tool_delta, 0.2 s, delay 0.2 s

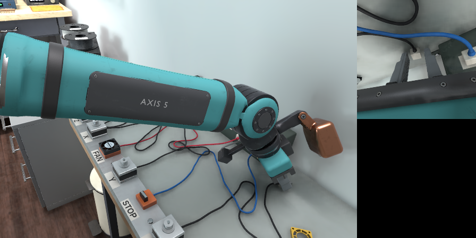R 256 419 412, 54 84 9, -17 0 99, 30. Camera 439, 3 55 84, 100 -5 0

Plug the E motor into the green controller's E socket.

R502500498500500500470
